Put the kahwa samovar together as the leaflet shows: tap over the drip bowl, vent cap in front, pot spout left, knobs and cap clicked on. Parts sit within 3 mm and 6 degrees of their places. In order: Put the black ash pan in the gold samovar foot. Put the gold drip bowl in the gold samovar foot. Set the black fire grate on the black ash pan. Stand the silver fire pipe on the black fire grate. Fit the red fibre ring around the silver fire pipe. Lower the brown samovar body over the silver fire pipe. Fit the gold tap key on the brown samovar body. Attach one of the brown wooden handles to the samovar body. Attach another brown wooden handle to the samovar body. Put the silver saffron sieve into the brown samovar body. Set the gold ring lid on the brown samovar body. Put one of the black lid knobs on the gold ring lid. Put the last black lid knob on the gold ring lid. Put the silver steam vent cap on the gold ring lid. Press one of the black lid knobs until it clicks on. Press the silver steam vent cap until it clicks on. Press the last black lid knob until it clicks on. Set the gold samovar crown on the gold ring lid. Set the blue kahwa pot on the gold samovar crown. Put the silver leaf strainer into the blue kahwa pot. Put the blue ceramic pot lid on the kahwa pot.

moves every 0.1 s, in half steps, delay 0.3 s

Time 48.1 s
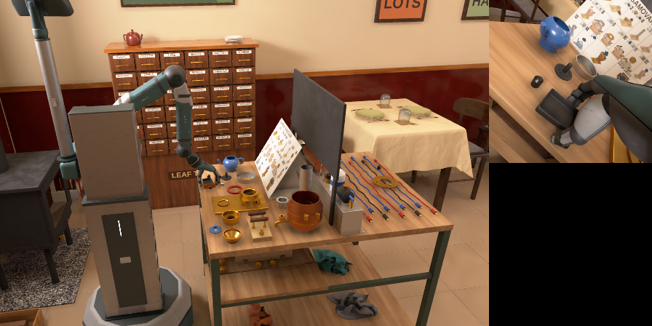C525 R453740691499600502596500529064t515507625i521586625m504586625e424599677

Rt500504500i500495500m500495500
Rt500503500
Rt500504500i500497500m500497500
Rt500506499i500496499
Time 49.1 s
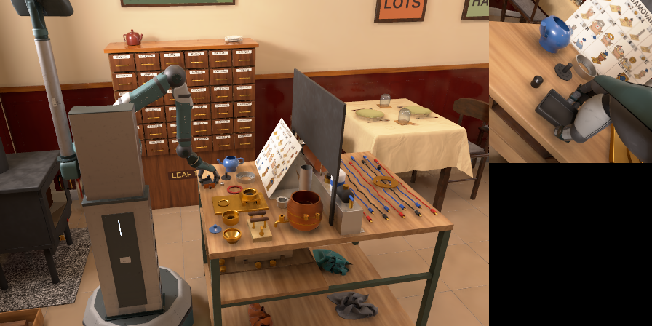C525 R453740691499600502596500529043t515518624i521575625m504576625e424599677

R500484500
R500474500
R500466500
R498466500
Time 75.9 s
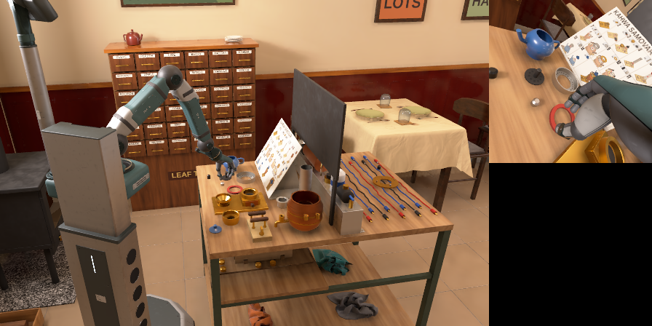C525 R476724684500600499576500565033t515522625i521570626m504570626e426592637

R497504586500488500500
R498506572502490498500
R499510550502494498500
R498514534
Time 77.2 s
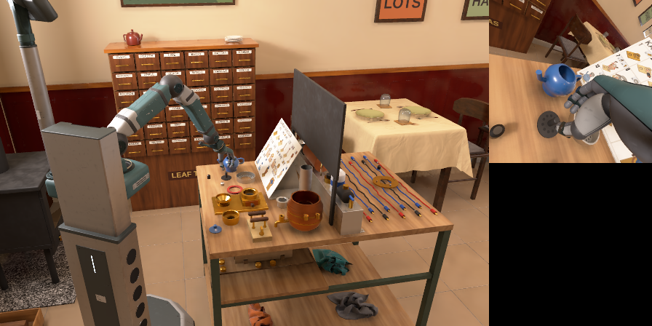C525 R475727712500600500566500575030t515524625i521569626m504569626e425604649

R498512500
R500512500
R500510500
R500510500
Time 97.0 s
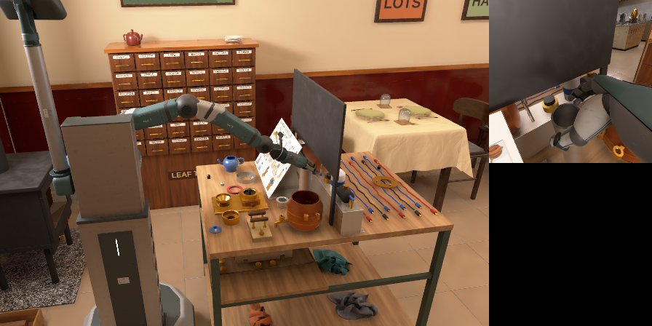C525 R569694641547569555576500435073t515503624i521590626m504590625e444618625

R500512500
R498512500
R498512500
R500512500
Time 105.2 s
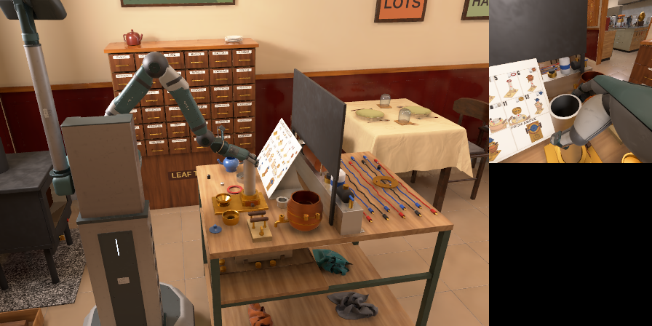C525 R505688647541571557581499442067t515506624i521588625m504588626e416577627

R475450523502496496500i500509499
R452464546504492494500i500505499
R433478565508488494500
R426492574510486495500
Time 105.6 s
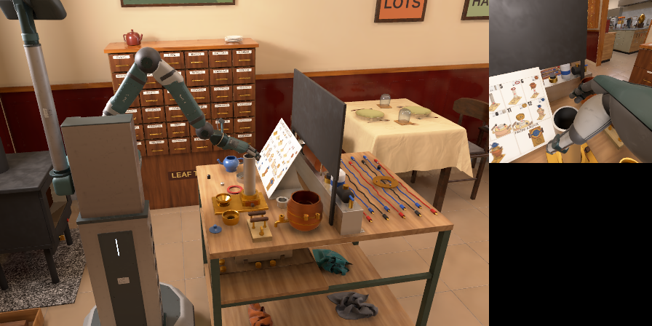C525 R504678647542571556582498442095t515491624i521601625m504602626e408571626

R432516579510486495500
R442542577510486495500
R462572566510488497500
R481594551508492498500
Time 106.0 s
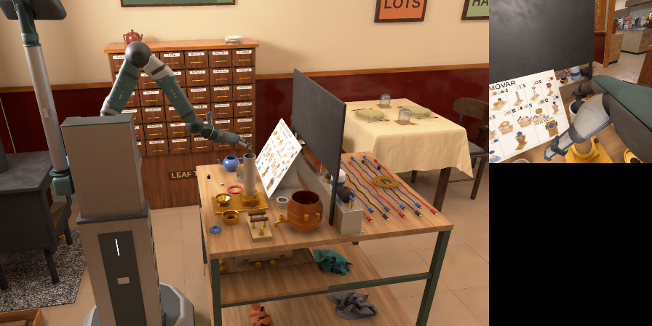C525 R490673661540566564586497449096t515488623i521605625m504606626e400567630

R496608536506496500500
R505610524504498500500
R507612514504500500500
R507612510
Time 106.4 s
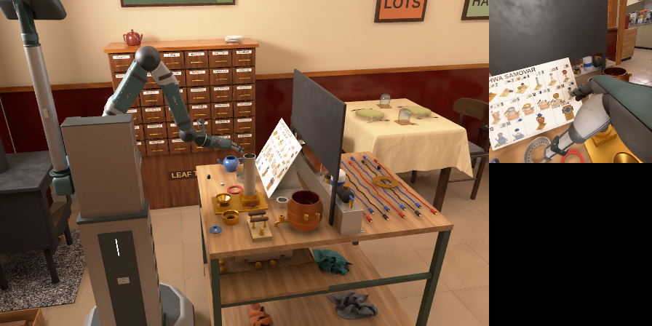C525 R484686672537562570589498455096t515488623i521605625m504606626e410574637

R508608506
R506602502
R504588500
R502574500
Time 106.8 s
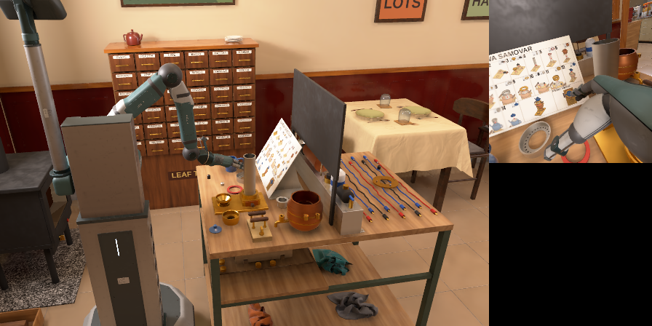C525 R485709676536560572590499456096t515488623i521605625m504606626e427593645

R500556498
R500538498
R500520498
hold
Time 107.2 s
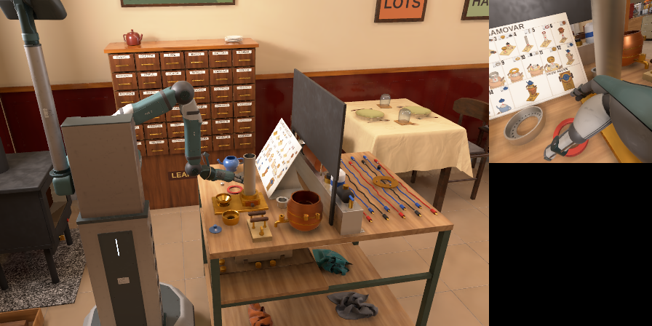C525 R486728677536560572590499456096t515488623i521605625m504606626e437611648

hold
hold
hold
hold
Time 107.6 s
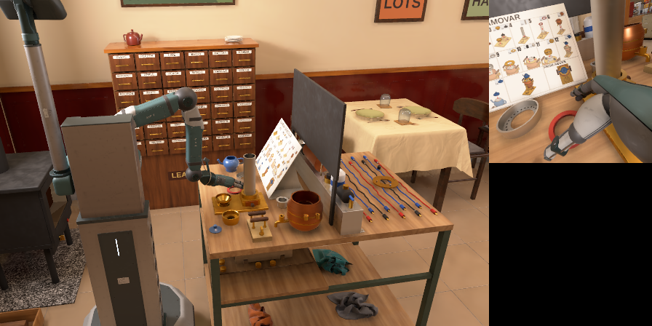C525 R486733676536560572590499456096t515488623i521605625m504606626e438617649

R500498502500500500500
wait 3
R500490500
R500482500502502500500
hold
hold
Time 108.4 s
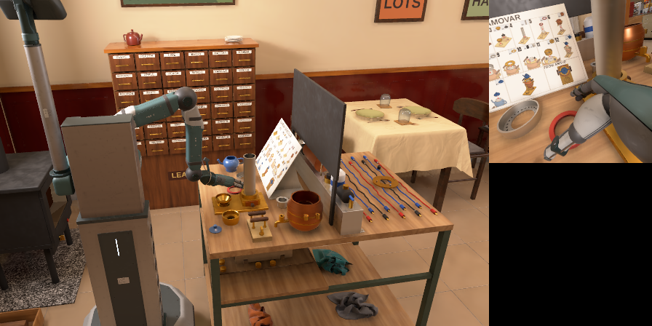C525 R486733677536560572590499456096t515488623i521605625m504606626e438616649

R500500500
hold
hold
Ri499501500m500494500
Ri497501499m500470495
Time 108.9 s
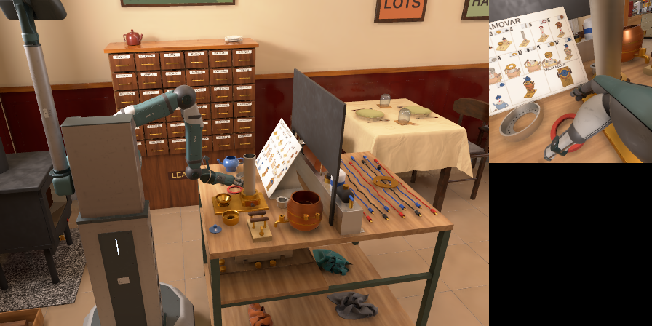C525 R486731676536559572589500455096t515488623i521605625m504606626e438614649

Ri496501499m501446474
Ri496501499m502450456
Rm504471460
hold
hold
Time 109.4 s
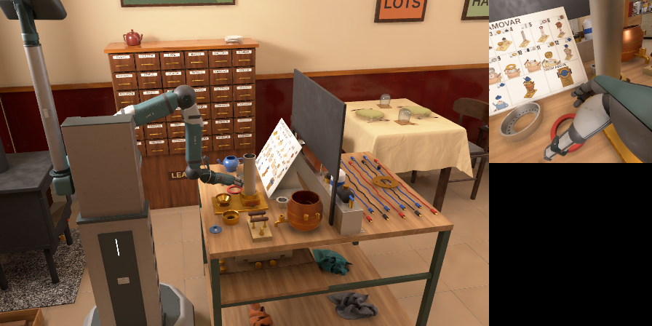C525 R486731676536559572589500455086t515488623i518605624m502573618e438614649

Rm500499494
Rt500506501i499494502
R500506502t500508502i499489503
R500516502498500502500t500505501i500494502
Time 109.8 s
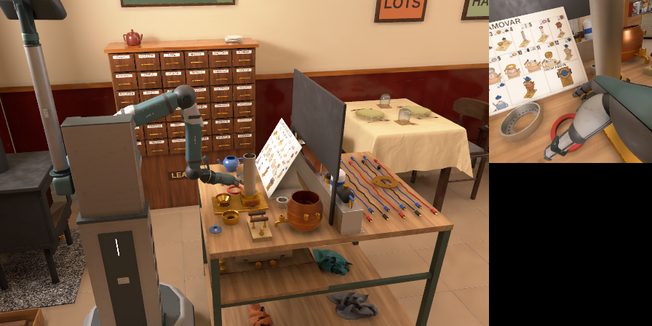C525 R486731676536559572589500455072t515488623i516606623m506544578e438614649

R500520502t500507502i500493502
R500516502500500500500t500512502i500488502m500500497
R500510500t500519502i500481502
Rt500517501i501484501m500500497
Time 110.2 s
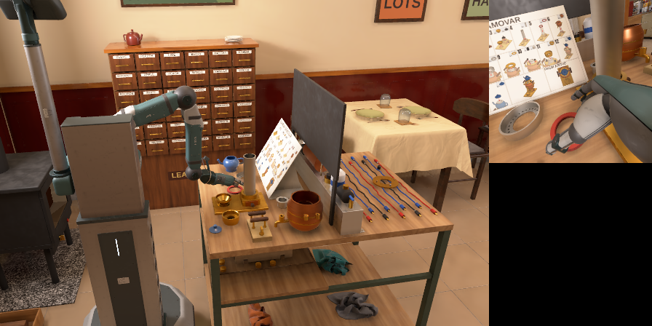C525 R486732677536559572590500455061t515494625i515598626m506543574e438615649

R500500500t500490498i500512498m500500502
Ri500518497
hold
hold
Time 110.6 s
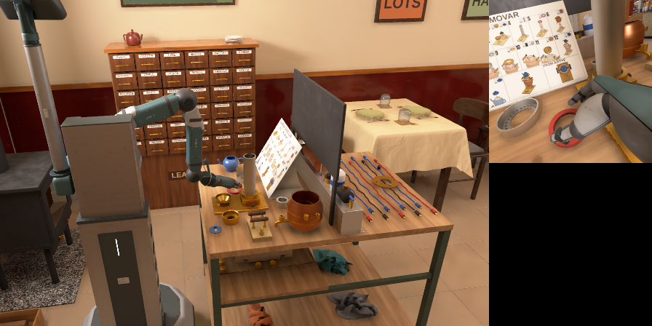C525 R486735677536559572590500456036t515511627i515580628m506543571e439618649

R500502500
R500506500
R502510500
R502510500
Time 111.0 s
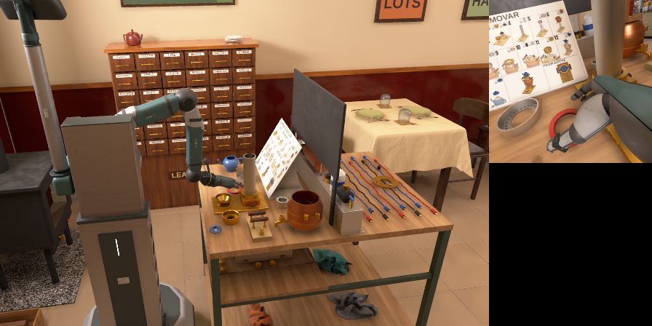C525 R486735677536559572590500456060t515496625i515598625m506543574e439618649

R500512498
R500512498
R500512500
R500510500
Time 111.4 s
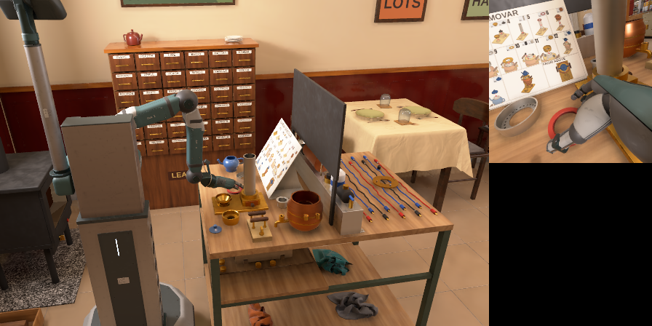C525 R486736677536559572590500456060t515496625i515598625m506543574e439619649

R500510500
R500512500
R500512500
R500510500
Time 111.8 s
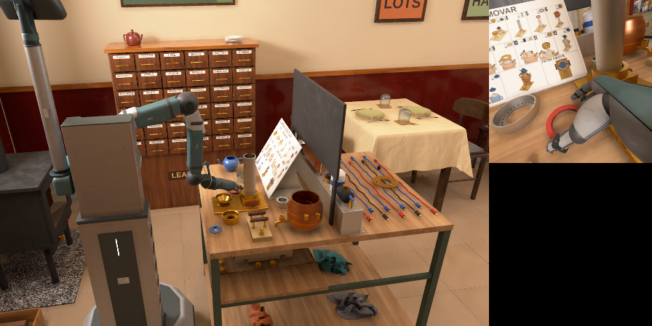C525 R486739677536559572590500455060t515496625i515598625m506543574e440622649

R500508500
hold
hold
hold
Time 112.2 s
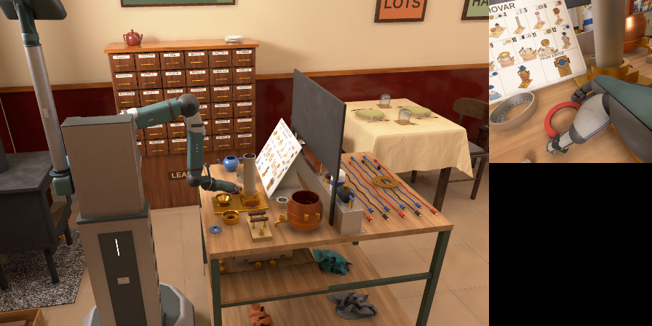C525 R487741677536559572590500456060t515496625i515598625m506543574e440625650

Rt499504500i500494500
hold
Rt499504500i500494500
Rt499504500i499494500
Rt499504500i499494500
Rt499504500i499494500
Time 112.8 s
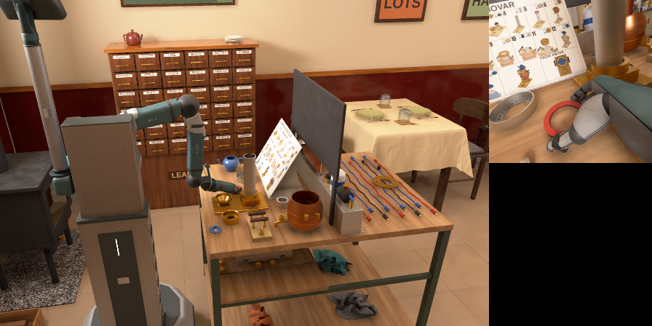C525 R486741677536559572590500456055t516498625i516593625m506543574e440625650

Ri500496500
Rt500507501i501493501m500500497
R500498500i500493501
R500490500t499508501i500491501m500500497
R500480500498500498500m500500497
R500470500
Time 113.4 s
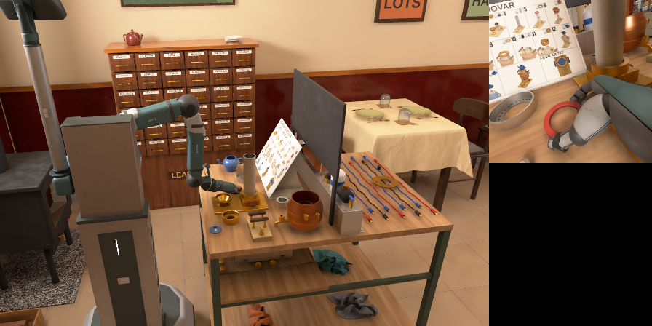C525 R486741677536559572590500456052t516500625i516590625m506543572e440625650

R500464500t501508500m500500497
R500468500500500500500
R500476502m500500497
R500488502
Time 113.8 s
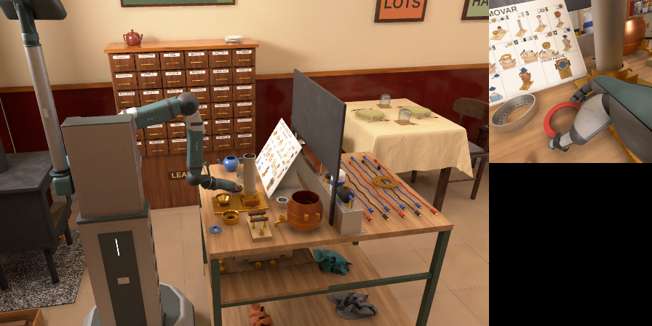C525 R486737677536560572590499456051t515500625i515589626m506543569e439619649

hold
Rm500501498
hold
hold
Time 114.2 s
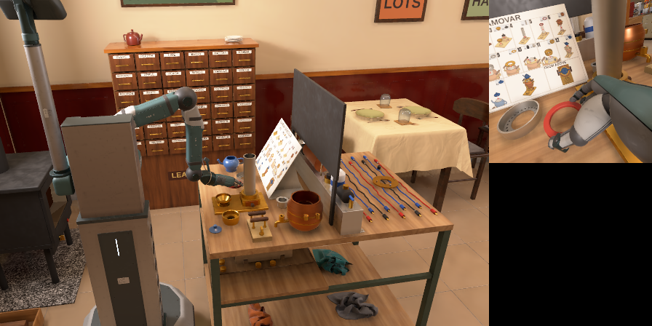C525 R486733677536560572590499456051t515500624i515589626m506544566e438616649

R496478492502502500500
R493456482502504500500
R489430471502506500500
R486416465500506500500
R486406463500506498500
R484402461500508498500
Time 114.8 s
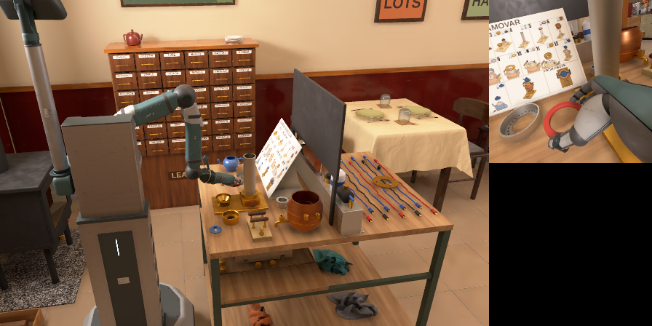C525 R485727674537559572589500454052t516500624i515589626m506545564e436609646

R486398459502508498500
R488400459502508498500
R492400460500508498500
R500402458500510498500
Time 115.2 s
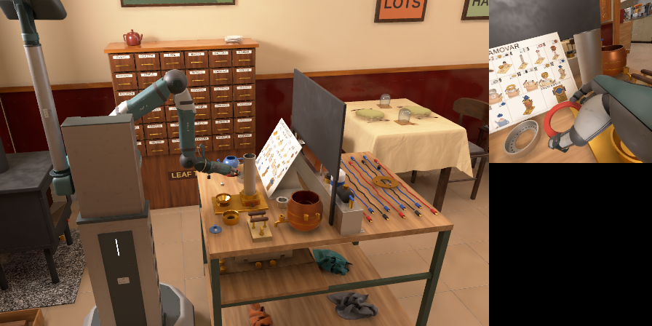C525 R483707666541558570586499450052t516500624i515589626m506545564e426589639

R520406457500510500500
R540416456500512500500
R562436459500512502500
R574456462500512504500
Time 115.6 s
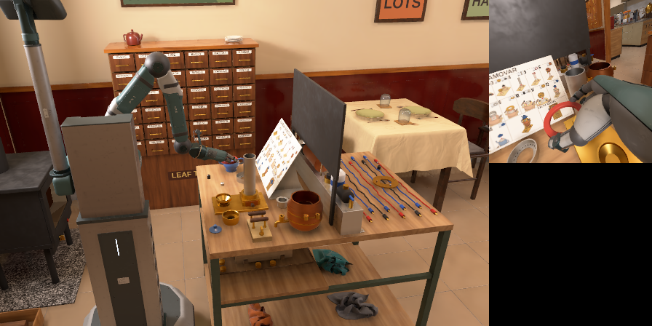C525 R482689659546558568583498445052t516500624i515589626m506545564e414576633

R576474468500510504500
R567486474500508502500
R549500481
R533508488
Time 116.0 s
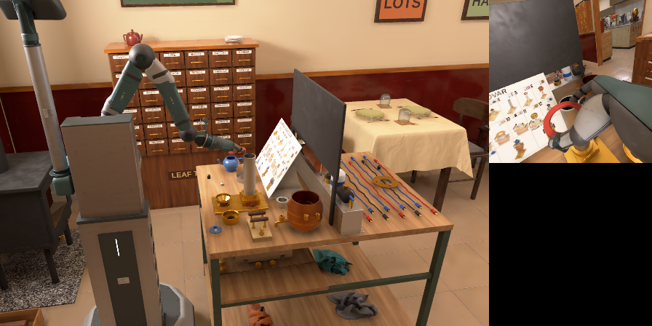C525 R493675650550558564579500438052t516500624i515589626m506545564e404569627

R516508493500502500500
hold
hold
hold
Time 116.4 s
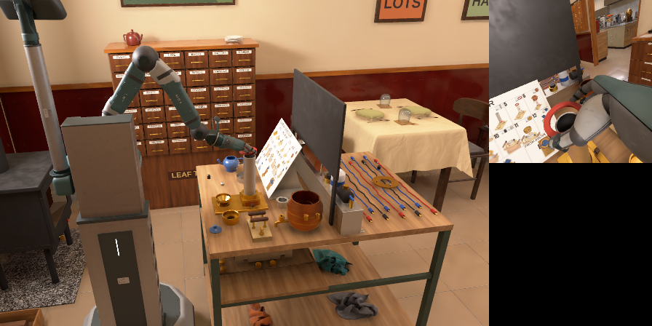C525 R504675646552559562576500435052t516501624i515589626m506545564e408571626

hold
R500504500498500500500
R500508500
R500510500
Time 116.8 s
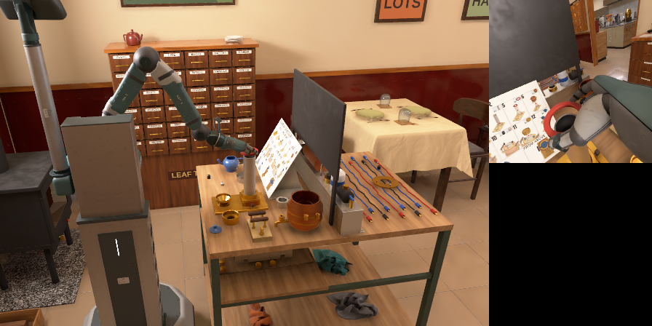C525 R504675646552559562576501435052t516500624i515589626m506545564e408571626

R500510500500500502500
R500510500
R498512500500500500500
R500512500
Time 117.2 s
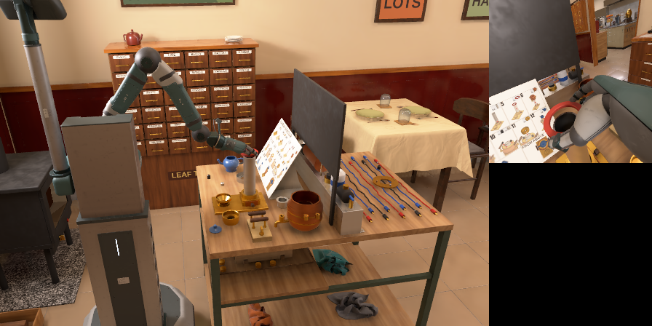C525 R504677646552560561576500435052t516500624i515589626m506545564e409572626

R500512500
R500510500
R500510500
R500510500
